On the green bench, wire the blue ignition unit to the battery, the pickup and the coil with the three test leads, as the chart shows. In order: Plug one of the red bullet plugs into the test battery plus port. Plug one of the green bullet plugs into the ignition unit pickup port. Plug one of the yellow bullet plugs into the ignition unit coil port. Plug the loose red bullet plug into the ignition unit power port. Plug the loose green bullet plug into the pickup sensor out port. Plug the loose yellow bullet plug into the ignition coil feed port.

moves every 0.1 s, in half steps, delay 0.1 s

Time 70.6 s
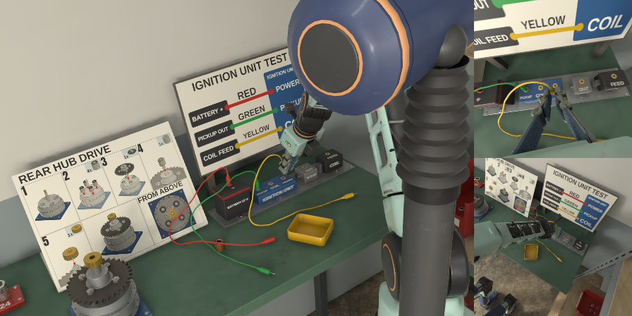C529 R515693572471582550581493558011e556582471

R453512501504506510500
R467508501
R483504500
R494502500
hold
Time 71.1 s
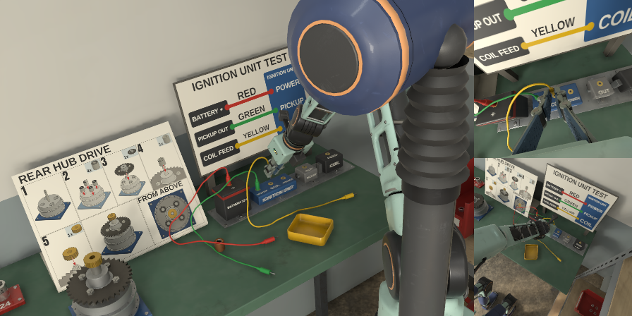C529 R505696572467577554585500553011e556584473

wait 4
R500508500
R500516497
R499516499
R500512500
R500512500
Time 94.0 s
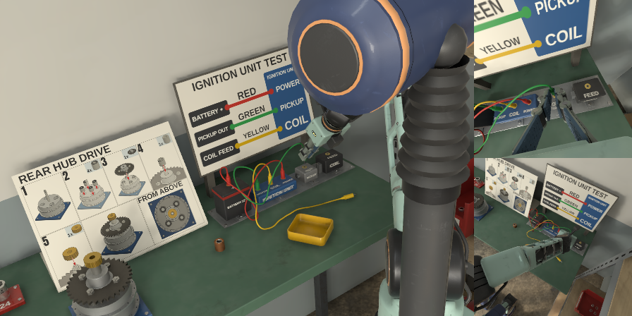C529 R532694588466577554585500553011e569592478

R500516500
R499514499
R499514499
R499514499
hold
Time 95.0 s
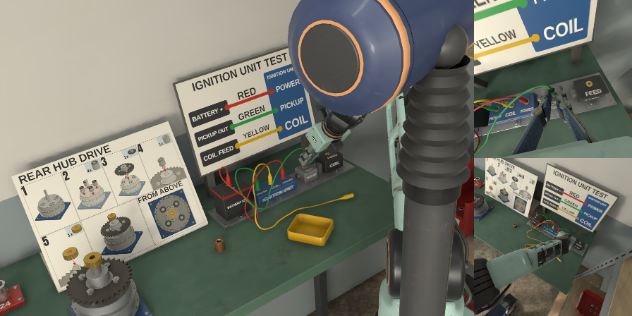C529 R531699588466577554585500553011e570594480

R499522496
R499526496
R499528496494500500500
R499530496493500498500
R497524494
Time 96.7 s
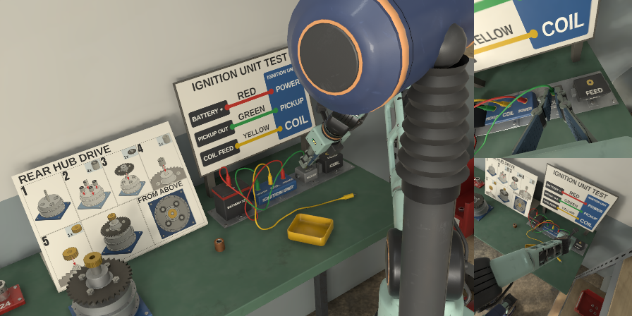C529 R531701588466577554585500553011e570595481

hold
hold
R500500500
hold
hold
hold
R500500500500500500516
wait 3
R501496496
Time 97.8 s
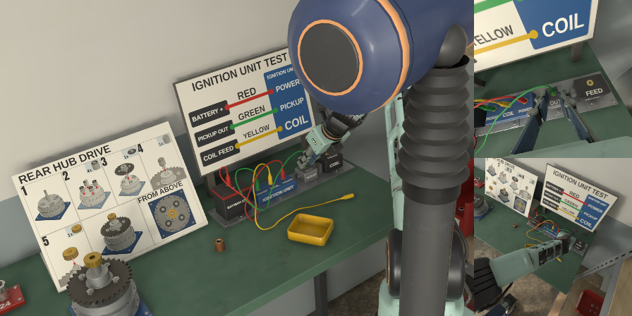C529 R531700588466577554585500553027e570595481

R510478482500498500500
R519460468499494493500
R525452456492484477500
R522454451485474462500
R519462454482470453500
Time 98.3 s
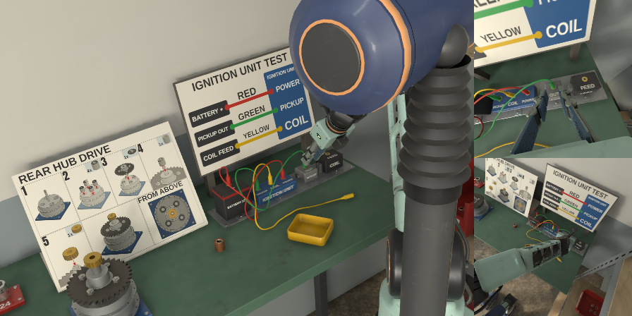C529 R535693582469581550581495558027e568587475

R520468455481468449500
R518478458479468447500
R515486458481468446500
R512494461481468446500
R513498462481468446500
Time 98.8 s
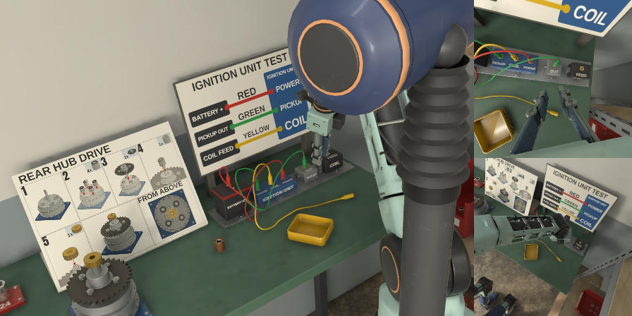C529 R540686570497595530553476581027e549581470

R512506466481468449500
R509512469481468449500
R509522469481468446500
R509526472481468446500
R512532478481466446500
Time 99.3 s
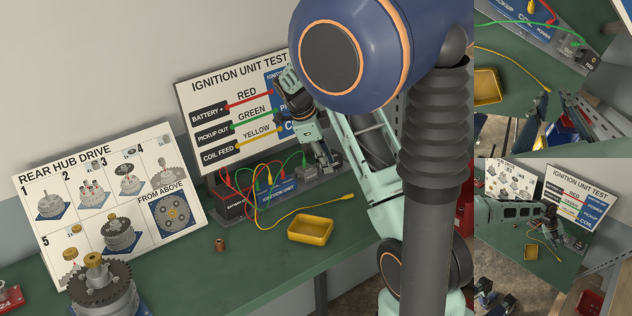C529 R542688561535592519514475596027e532586470

R512536483481468449500
R512540486482468450500
R514544492484470455500
R520550497489478466500
R524554502493486479500
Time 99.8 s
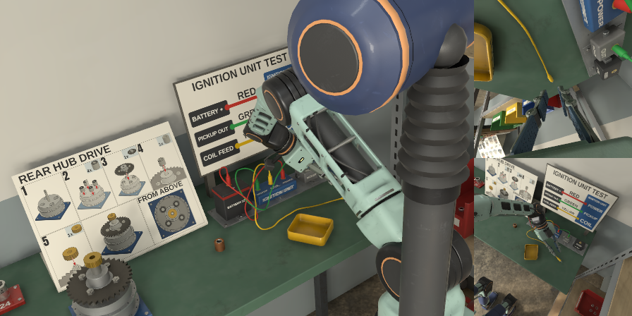C529 R546698556568571521477494597027e516599472

R521542505496494490500
R515528504
hold
hold
hold
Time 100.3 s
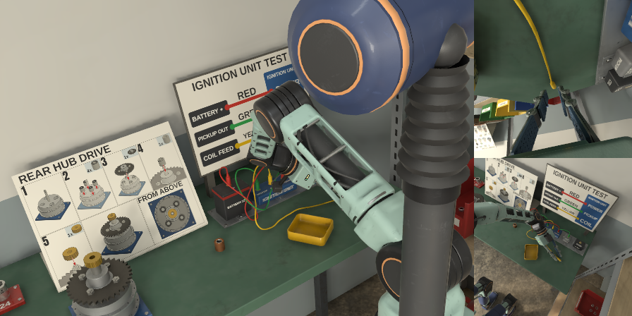C529 R551708557573564522470501596027e513607475

hold
R500502500
R499506501
R497510503501498501500
R501514504
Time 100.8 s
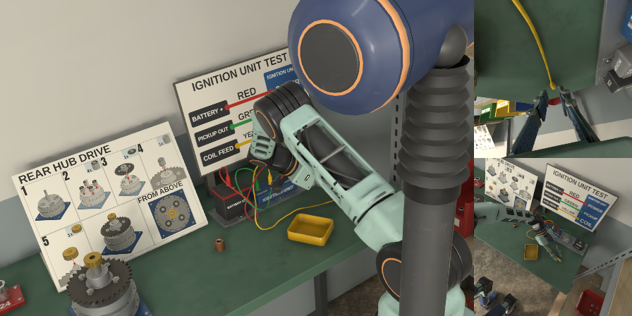C529 R550709557573565523470500595027e512607475

R507516504
R510516504
R507514504
R506508503
R506506503
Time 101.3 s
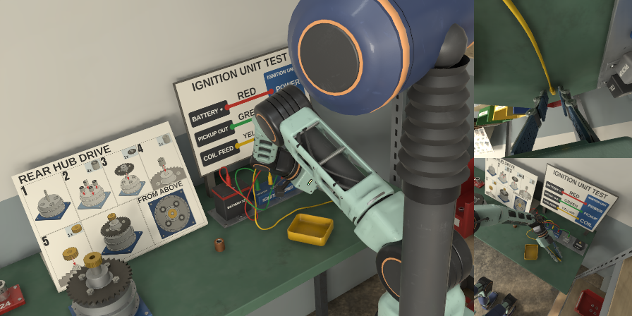C529 R552712558573565523470500595027e513609476

hold
hold
R501504501500500500473
hold
hold
R501502501
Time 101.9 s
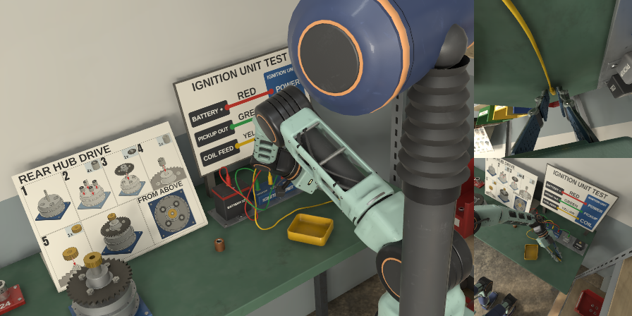C529 R552712558573565523470500595015e513610477

hold
hold
R500478508501500501500
R498454516503504506500
R500440523508516523500
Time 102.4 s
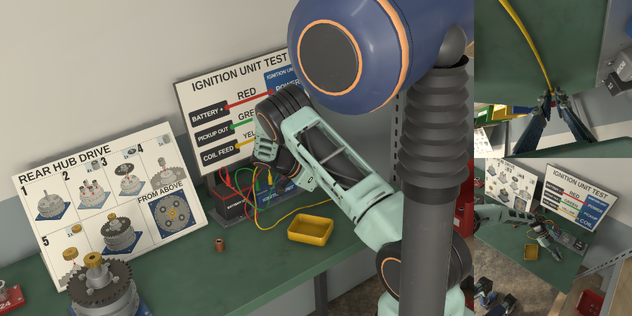C529 R552709560572565524470499595011e513609476

R501442527514526540500
R501448530516530548500
R500456531518532550500
R500462534518532550500
R500468537518532550500
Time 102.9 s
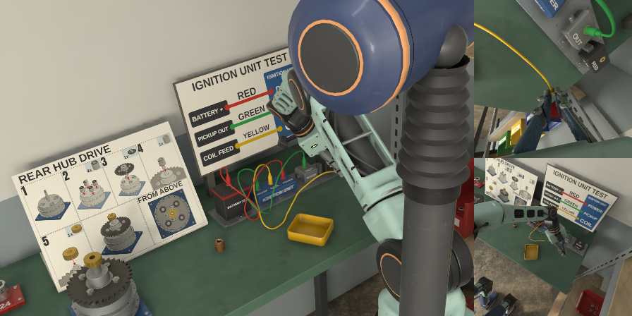C529 R552695567549585519499479598011e529596477

R501474538519532551500
R499478540519532551500
R499484540519532551500
R498488538519532551500
R498494538518532550500
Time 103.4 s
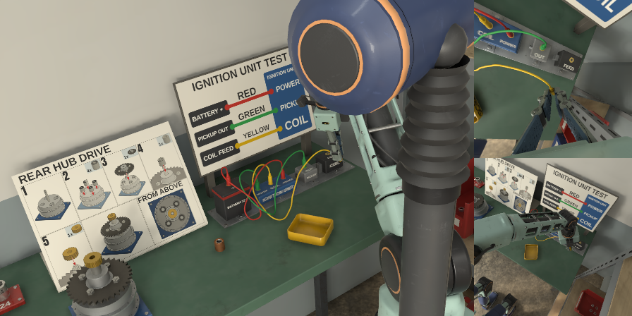C529 R552689578511596525540472587011e547591478

R498498538518532550500
R498504538519534551500
R498508535519532551500
R498510535519532551500
R498510535518530547500
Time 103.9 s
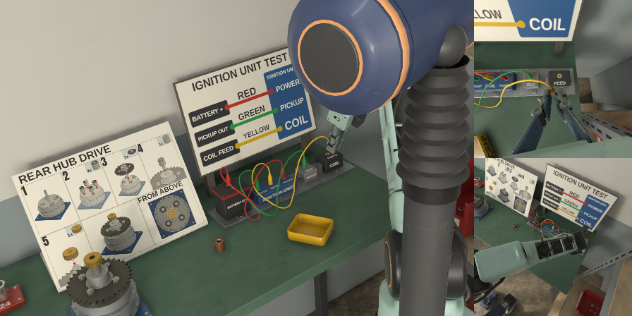C529 R551689588478588543574486566011e565590478

R498512541515522536500
R497514548508514523500
R495514541
R494510528
R497502514503500500500
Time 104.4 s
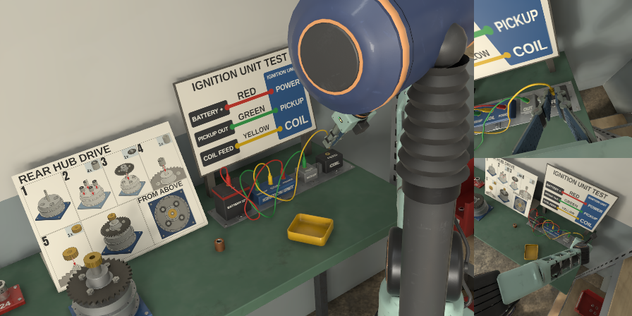C529 R551692599466577554585501553011e576599482

hold
hold
hold
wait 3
R499508499
R499516499
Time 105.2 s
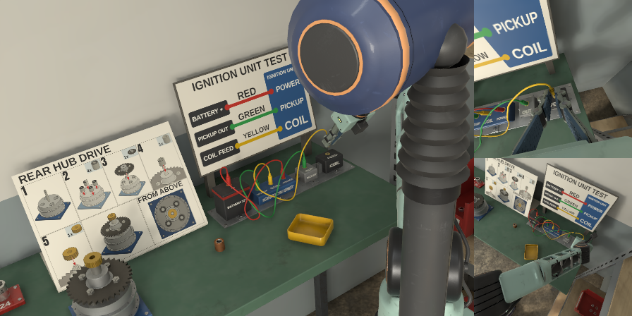C529 R551692600466577555585500553011e576600483

R500516500
R501514499
R501512499
R500514500
hold
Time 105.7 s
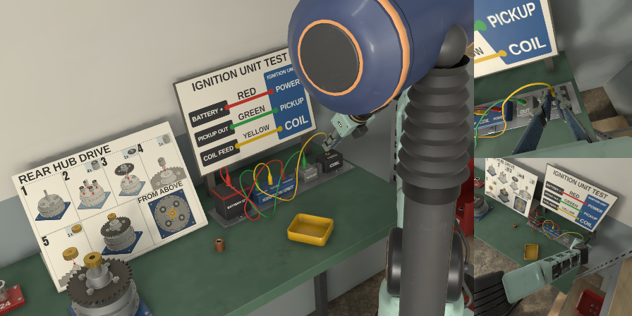C529 R550695600466576555585500553011e577602483

R500508497497500500500
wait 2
R500512497
R499518499
R499522499496498499500
R499522496
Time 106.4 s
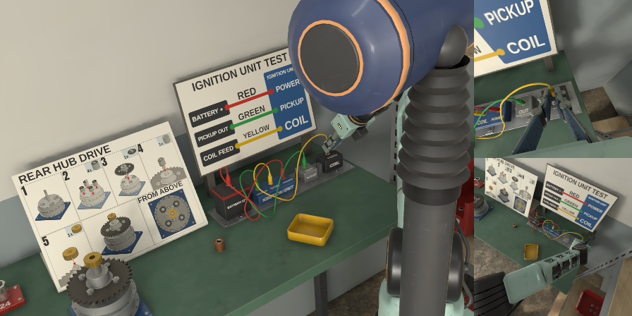C529 R550697600466576555585500553011e577603484

R499526496496500499500
R499528496494500500500
R499530496
R499530496493498498500
hold
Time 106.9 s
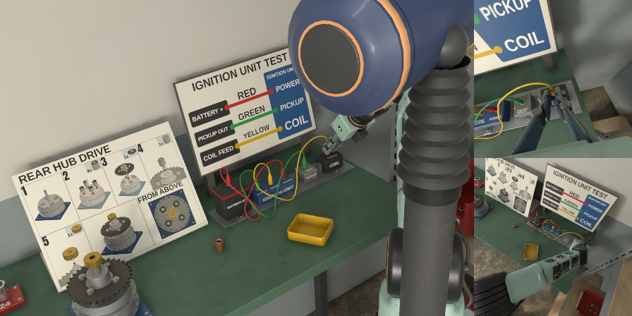C529 R550698600466576555585500553011e578604484

hold
R499514496497500500500
R499508499499500499500
R500500500499500499500
R500496500
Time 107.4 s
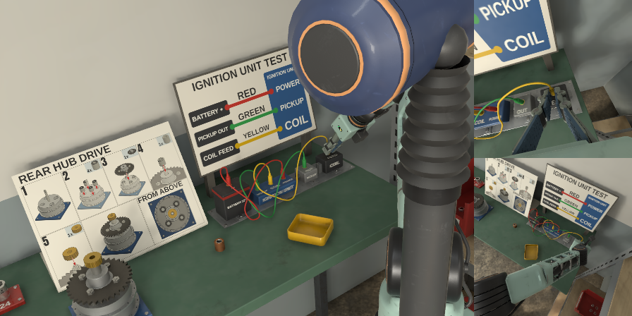C529 R551698600466576555585500553011e578604484

R500494500500500500500
hold
hold
R500498500
hold
hold
hold
R500500500
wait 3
R500500500500500500516
hold
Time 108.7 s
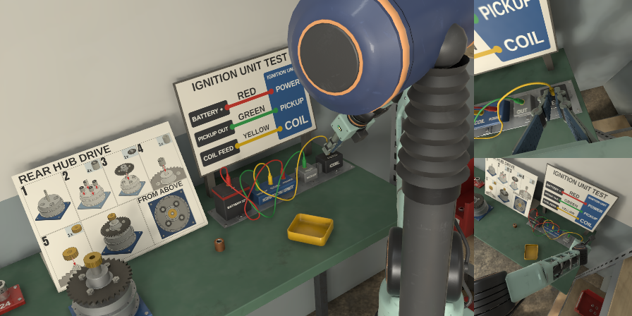C529 R550698600466577554585500553011e577603484

hold
hold
R501496496
R510478482
R522456465
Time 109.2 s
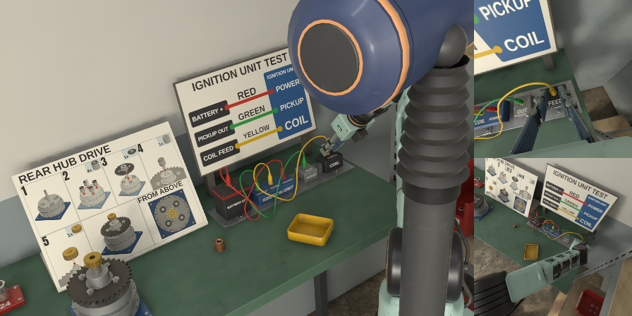C529 R551698600466577554585500553027e577603484

R535440447493500496500
R539434437486500491500
R542430431482500490500
R541434430479500490500
R538442438482500490500
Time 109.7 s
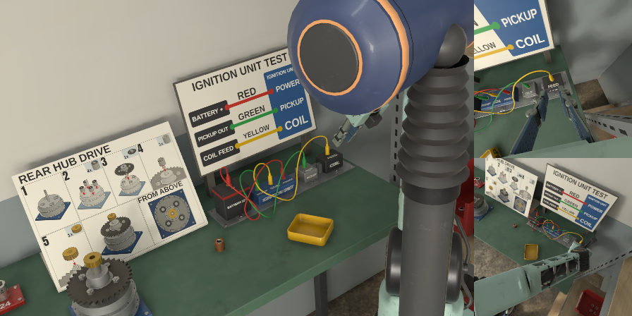C529 R559682586470582549585499552027e577587473

R530452451486500491500
R523466464490500496500
R513478476
R506490489
hold
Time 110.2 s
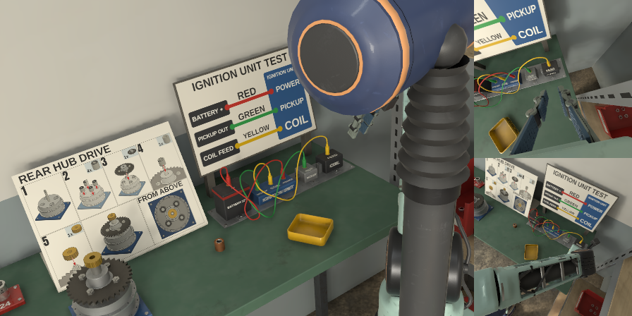C529 R567671574475588540585500552027e574577464

hold
hold
hold
hold
hold
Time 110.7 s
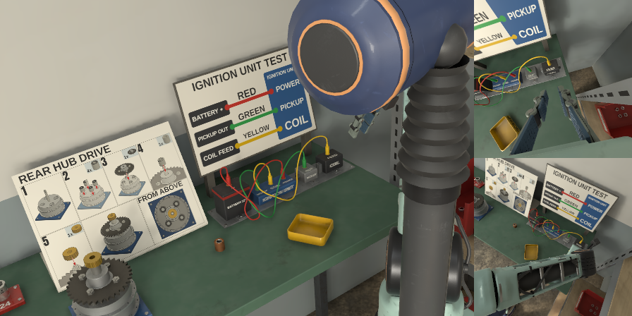C529 R567670573475588540585500552027e574577464

hold
hold
hold
hold
hold
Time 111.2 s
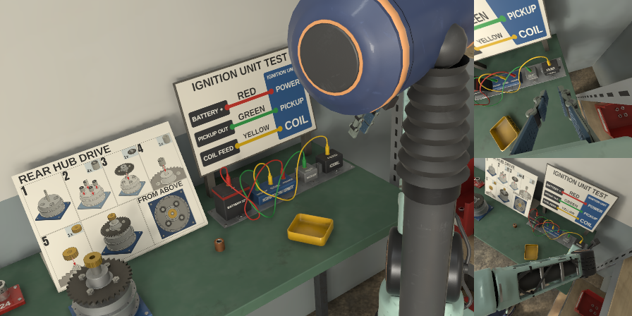C529 R567670573475588540585500552027e574577464

done
